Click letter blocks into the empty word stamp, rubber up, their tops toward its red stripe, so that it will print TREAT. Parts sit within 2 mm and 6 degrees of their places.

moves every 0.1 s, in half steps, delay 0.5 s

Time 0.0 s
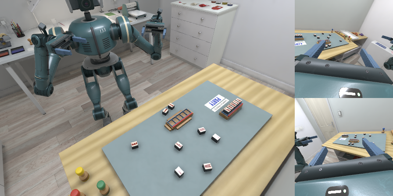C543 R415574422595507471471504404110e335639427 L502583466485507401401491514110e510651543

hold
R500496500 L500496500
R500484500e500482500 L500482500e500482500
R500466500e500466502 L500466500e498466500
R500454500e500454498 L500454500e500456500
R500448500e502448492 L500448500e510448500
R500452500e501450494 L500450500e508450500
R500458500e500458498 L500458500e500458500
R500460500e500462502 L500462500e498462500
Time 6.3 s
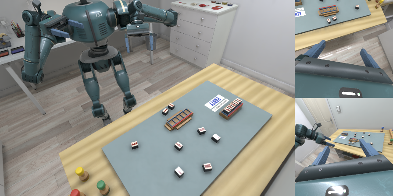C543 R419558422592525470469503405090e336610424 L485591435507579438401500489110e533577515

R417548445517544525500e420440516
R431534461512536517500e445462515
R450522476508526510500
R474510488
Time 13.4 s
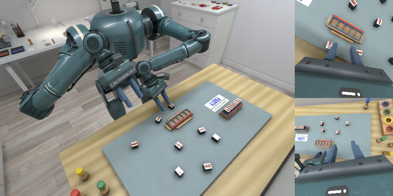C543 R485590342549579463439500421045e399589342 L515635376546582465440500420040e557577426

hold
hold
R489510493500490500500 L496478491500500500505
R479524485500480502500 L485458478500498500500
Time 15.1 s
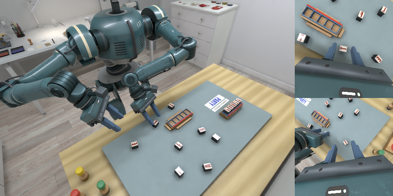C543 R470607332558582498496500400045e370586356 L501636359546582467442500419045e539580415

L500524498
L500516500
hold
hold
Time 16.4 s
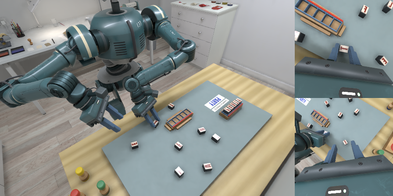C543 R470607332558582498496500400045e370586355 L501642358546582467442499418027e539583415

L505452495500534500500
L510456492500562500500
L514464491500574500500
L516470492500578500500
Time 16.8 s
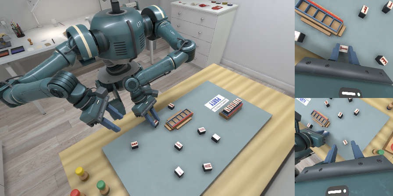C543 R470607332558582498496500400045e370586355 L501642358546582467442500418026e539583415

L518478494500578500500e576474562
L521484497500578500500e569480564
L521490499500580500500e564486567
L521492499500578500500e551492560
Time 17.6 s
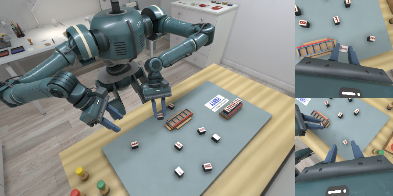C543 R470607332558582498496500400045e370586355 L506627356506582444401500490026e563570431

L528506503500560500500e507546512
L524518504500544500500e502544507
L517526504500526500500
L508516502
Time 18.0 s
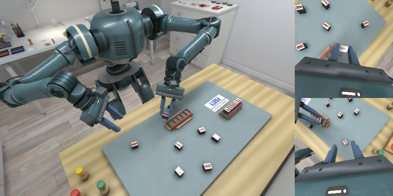C543 R470607332558582498496500400045e370586356 L511626356475582449410499543026e572568442

hold
hold
hold
hold
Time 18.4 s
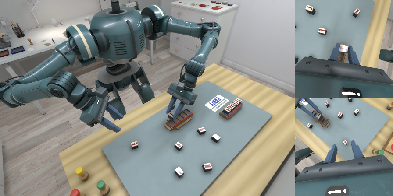C543 R470607332558582498496500400045e370586356 L517628357456582463435499576026e574576445

hold
hold
L498512500498502500500
L498522500498504500500
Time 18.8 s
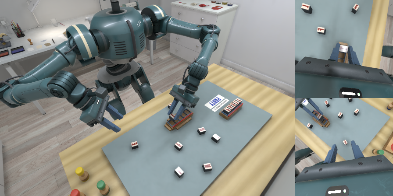C543 R470607332558582498496500400045e370586356 L518630357455582465439499579026e574578445

L500528502
L500526500
L500528500
L500530500500500498500
L500530500503500497500
L502534500505500495500
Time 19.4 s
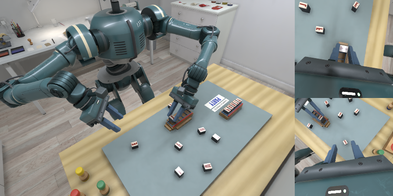C543 R470607332558582498496500400045e370586356 L518633357454582466440500580026e574579444

L502542500
L502546500505500495500
L502548500
hold
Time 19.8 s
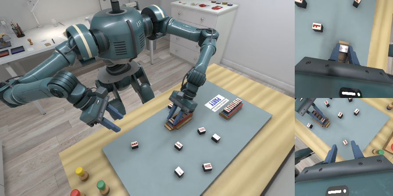C543 R470607332558582498496500400045e370586356 L518638357454582465440500580026e573582444

hold
L502532500503500497500
L502514500500500498500
L502502500500500500500
L500494500
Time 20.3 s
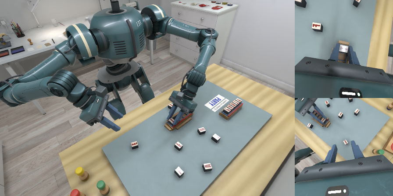C543 R470607333558582497496500400045e370586356 L518638357455582466440500580026e572583444

L500492500
hold
hold
hold
L500504500
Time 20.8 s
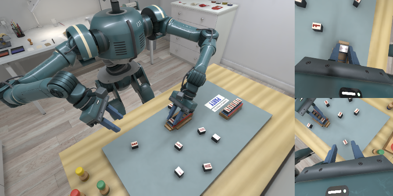C543 R470607332558582498496500400045e370586356 L518638357454582466440500580026e573583444

L500510500
L500510500
hold
hold
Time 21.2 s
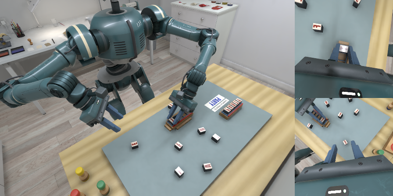C543 R470607332558582498496500400045e370586356 L518637357454582466440500580026e573582444

L500500500
hold
hold
hold
L500500500500500500519
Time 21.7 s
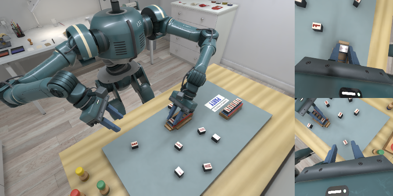C543 R470607332558582498496500400045e370586356 L518638357454582466440500580026e573583444

hold
hold
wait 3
R495498497 L500492500
R478494488500506500500 L498470500500498502500
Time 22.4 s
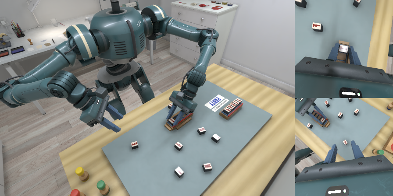C543 R470607332558582498496500400045e370586356 L518638357454582466440500580037e573583444

R459488476500512500500 L484452490500486502500
R439482463500518500500 L456444469498464500500
R434482457500520500500 L433450455498446500500
R448484467500516500500 L427472451498440501500
R464488477500510500500e486466515 L431494452497440503500e449498440
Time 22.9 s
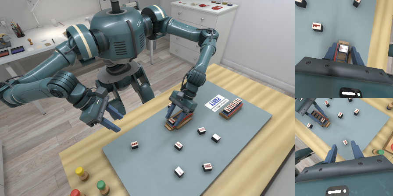C543 R469607332558582498496500400045e370586356 L518637357454582466440500580045e573582444

R477494486500506500500e487466518 L430502450497434503500e433540430
Re493472513 L421504446498424501500e402534419
L415510442496420501500
L415526444496424499500
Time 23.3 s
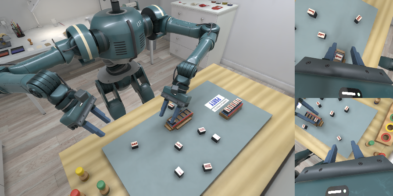C543 R458604325557582491483500401045e360573363 L509626351464582455422501563045e570573439

L432540457496440499500
R500500500 L464550479498464500500
L491542494498484500500
L502522500
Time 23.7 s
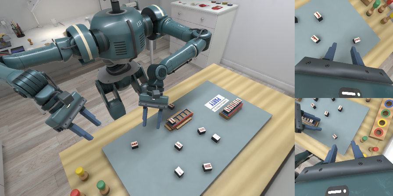C543 R452602321556582488478500402045e357565367 L493626340490580442402500518045e554576423

L500506500
hold
hold
hold
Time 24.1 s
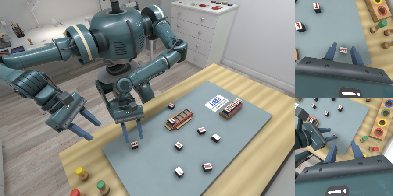C543 R452602321556582488478500402045e357565367 L478634331516579441403500475045e528581411

L498512500502498500500
L496524499501496502500
L496528501
L498524500
L500514500
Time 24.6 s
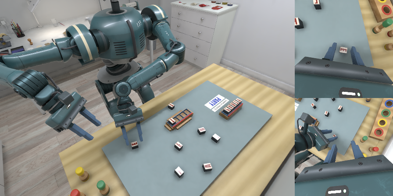C543 R452602321556582488478500402045e357565367 L478636331517579441404500473045e526583411

hold
hold
L500500500
L500500500500500500460
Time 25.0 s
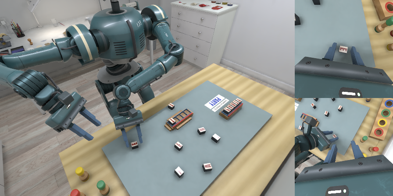C543 R452602321556582488478500402045e357565367 L478641331518579442404500471045e525585411

L500500500500500500460
L500500500500500500460
L500500500500500500467
hold
hold
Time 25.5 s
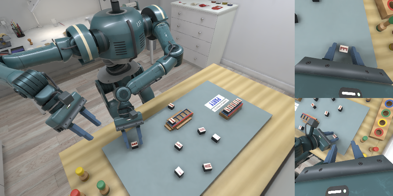C543 R452602321556582488478500402045e357565367 L478642331517579441404500471045e525586411

L500496500
L500478500
L505456503500504500500
L525440516500520500500
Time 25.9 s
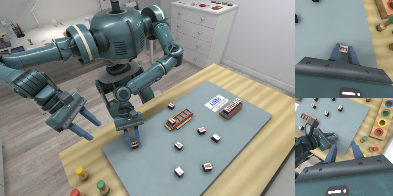C543 R452602321556582488478500402045e357565367 L478642331517579441404500471026e525586411

L550434531500538500500
L574452545500554500500
L587476556502564500500
L592492562502570500500
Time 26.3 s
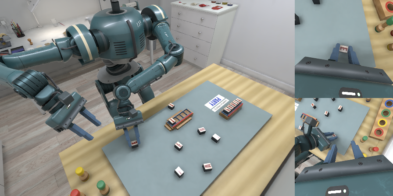C543 R452602321556582488478500402045e357565367 L478639331517579441404499471026e525585411

L590496563500572500500e613478604
L586496560500568500500e586478595
L581496557500562500500
L583500557500558500500
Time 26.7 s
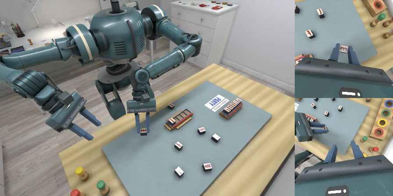C543 R452602321556582488478500402045e357565367 L490628339498579439400500503026e545578418

L588506561500554500500
L572514550500542500500
L545526534500524500500
L523526516
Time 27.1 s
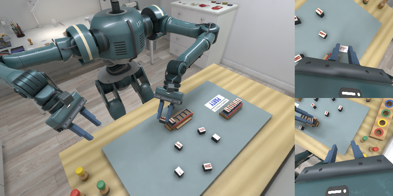C543 R452602321556582488478500402045e357565367 L510626352469579448415500552026e570574439

hold
hold
hold
L500500500500502500500
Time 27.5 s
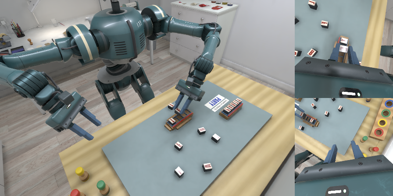C543 R452602321556582488478500402045e357565367 L526628364452579462437500578026e579579454

hold
hold
L498508500502500500500
L499514498501502502500
L499520498
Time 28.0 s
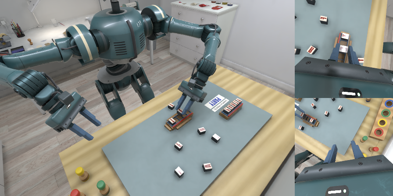C543 R452602321556582488478500402045e357565367 L528631365452579463439500579026e579581456

L500524500
L500528500500500498500
L500530500
L500530500503500497500
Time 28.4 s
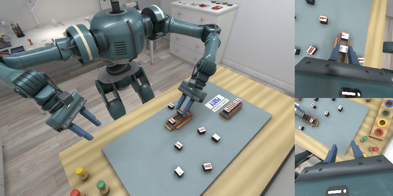C543 R452602321556582488478500402045e357565367 L528631365451579463439500580026e579581456

L500532500503500495500
L500540500
L502546500506500493500
L502548500
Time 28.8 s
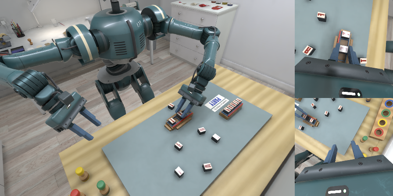C543 R452602321556582488478500402045e357565367 L528636364450579464440499580026e579584455

hold
hold
L502530500505500497500
L500516500502500499500
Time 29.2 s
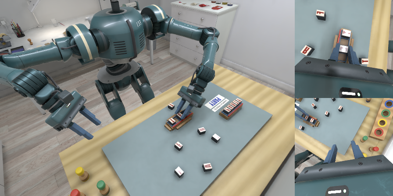C543 R452602322556582487478500402045e357565367 L528638364451579464440500580026e578585455

L500502500502500499500
L500494500500500500500
L500492500
L500492500
hold
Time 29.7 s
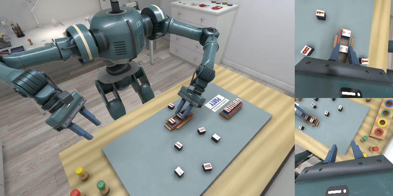C543 R452602322556582488478500402045e357565367 L528638364451579464440499580026e578585455

hold
hold
L500506500
L500512500
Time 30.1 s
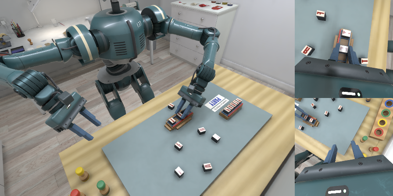C543 R452602321556582488478500402045e357565367 L528637364451579464440499580026e578585455

hold
hold
hold
L500504500500500500519
hold
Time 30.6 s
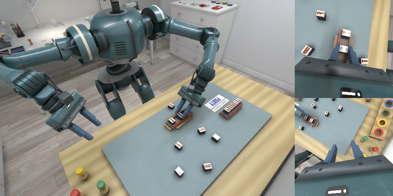C543 R452602321556582488478500402045e357565367 L528638364451579464440499580026e578585455

hold
hold
L500488500
L500464502
L493446521502494499500e511460513
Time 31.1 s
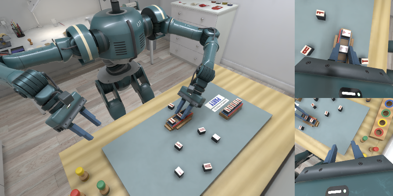C543 R452602321556582488478500402045e357565367 L528638364451579464440499580032e578585455

L481442551505486495500
L471466575506480491500
L468510589508478492500
L474540574508482494500
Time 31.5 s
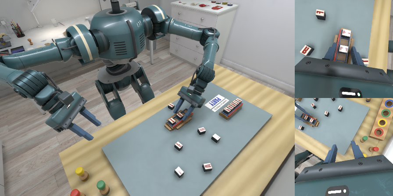C543 R452602321556582488478500402045e357565367 L528637364451579464440499580045e578585455

L484552539505490497500
L495544513502496499500
hold
L500504500
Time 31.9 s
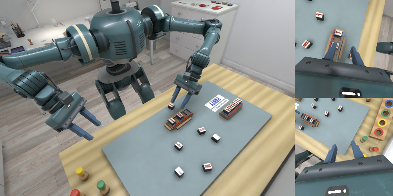C543 R452602321556582488478500402045e357565367 L524627375457582462433500574045e582576462

hold
hold
hold
L500512502502502500500
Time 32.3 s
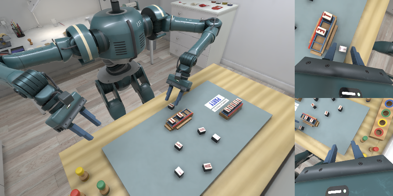C543 R452602321556582488478500402045e357565367 L521636385464585461426500568045e583577467

L500522502
L502526500500502498500
L502524500
L500514500500500500500
hold
